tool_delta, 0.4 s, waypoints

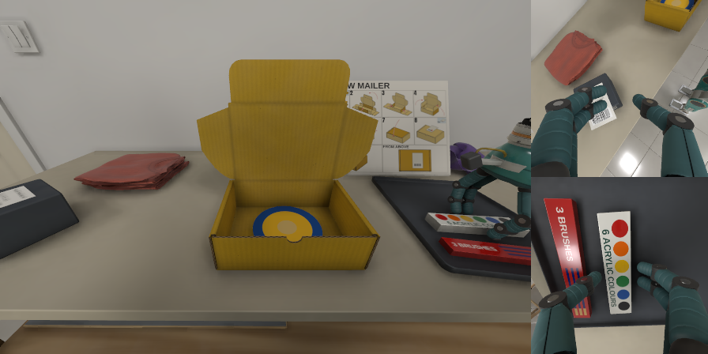R 412 231 265, -1 100 2, 11 -2 99, 50, tips 0 -34 145, 12 33 147, -12 33 147. L -436 59 161, 41 77 50, 55 23 -80, 36, tips 0 27 146, 12 -26 146, -12 -25 146. Base. Head 0 28. Camera 1059, 0 47 88, 100 0 0

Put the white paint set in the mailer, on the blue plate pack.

R500500511500500500499t500500500i500500500m500500500 L500500500500500500501t500500500i500500500m500500500
